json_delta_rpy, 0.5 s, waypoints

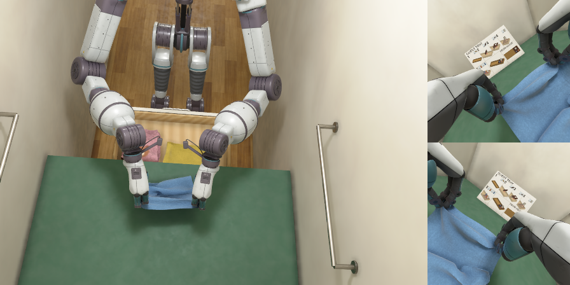R 746 -102 935, 15 2 -99, 98 15 15, 0, tips 22 62 149, 30 75 153, 6 74 153. L 746 108 934, 15 -1 -99, -99 9 -15, 0, tips 22 -54 151, 31 -70 154, 6 -65 152. Base. Camera 1249 18 2385, -46 9 -88, -2 99 11

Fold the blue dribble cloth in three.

{"right": {"position": {"x": -13.4, "y": -0.4, "z": 43.3}, "rotation": {"roll": 1.2, "pitch": -6.4, "yaw": 0.0}, "thumb": {"thumb_x": 2.2, "thumb_y": 12.3, "thumb_z": -5.9}, "index": {"index_x": -0.4, "index_y": -9.6, "index_z": -3.4}, "middle": {"middle_x": 0.6, "middle_y": -4.7, "middle_z": -2.3}}, "left": {"position": {"x": -13.7, "y": -0.2, "z": 42.9}, "rotation": {"roll": -0.8, "pitch": -6.3, "yaw": 0.0}, "thumb": {"thumb_x": 1.6, "thumb_y": -17.4, "thumb_z": -7.2}, "index": {"index_x": -1.3, "index_y": 16.8, "index_z": -7.0}, "middle": {"middle_x": 0.7, "middle_y": 3.0, "middle_z": -1.3}}, "base": {"forward": 0.0, "left": 0.1, "turn_left": 0.0}}
